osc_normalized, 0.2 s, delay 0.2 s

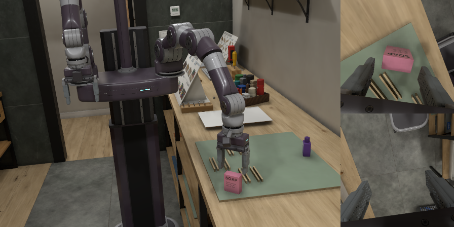R 307 -166 316, 0 0 -100, 0 100 0, 94. L 556 334 101, 0 0 -100, -63 -77 0, 76. Base. Camera 1622 39 705, -94 8 -34, 11 99 -7

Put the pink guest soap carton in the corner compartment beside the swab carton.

[0.000, 0.000, 0.000, 0.000, 0.000, 0.000, -1.00, 0.000, 0.001, -0.060, 0.000, 0.000, 0.000, -0.61, 0.000, 0.000, 0.000]
